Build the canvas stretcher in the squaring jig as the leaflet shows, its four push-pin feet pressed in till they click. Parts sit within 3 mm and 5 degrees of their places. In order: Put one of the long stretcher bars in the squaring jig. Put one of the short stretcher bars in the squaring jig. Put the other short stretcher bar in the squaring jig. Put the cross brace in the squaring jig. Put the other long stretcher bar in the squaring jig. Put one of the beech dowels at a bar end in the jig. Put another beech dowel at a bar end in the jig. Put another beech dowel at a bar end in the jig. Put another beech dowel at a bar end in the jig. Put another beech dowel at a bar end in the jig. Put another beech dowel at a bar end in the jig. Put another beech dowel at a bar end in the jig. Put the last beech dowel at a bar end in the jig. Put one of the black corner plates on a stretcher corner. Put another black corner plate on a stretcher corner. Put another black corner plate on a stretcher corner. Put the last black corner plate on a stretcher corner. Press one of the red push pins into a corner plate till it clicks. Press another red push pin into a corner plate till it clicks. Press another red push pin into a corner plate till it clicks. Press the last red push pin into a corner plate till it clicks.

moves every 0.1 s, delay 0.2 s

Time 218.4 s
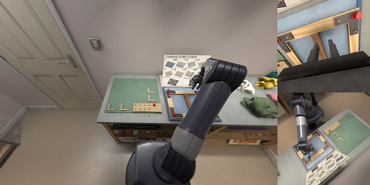C549 R612642377500600501600500498030e570550311

R451502484
R450502484
R450502485
R450502485
R450502484
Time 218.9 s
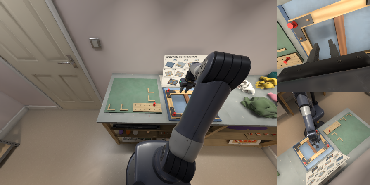C549 R588643370500600501600500498030e559541305

R451502484
R451502485
R451503485
R451504485
R451506485
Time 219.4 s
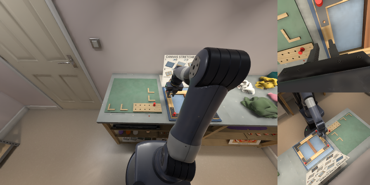C549 R558645362501600501600499498030e545534296

R452510485499500501500
R456513486
R469516490
R482516494
R493510497
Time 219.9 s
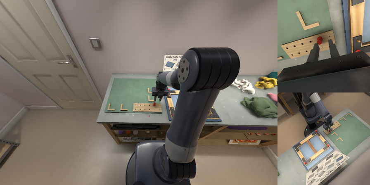C549 R536650355501600500600499498030e538533294

hold
hold
R501500500
R500501500
R501509500
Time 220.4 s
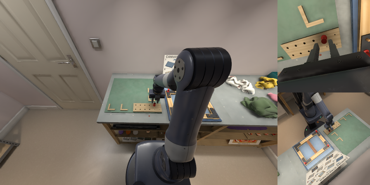C549 R533654354500600500600500498030e536534296

R501518500
R501521500
R501519500
R501512500
R501505500
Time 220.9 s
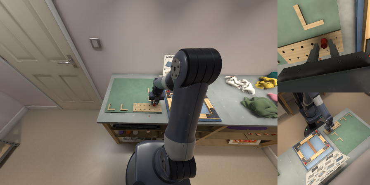C549 R533662355500600500600500498030e536537303

R500501499
hold
hold
R501500499500500500470
hold
hold
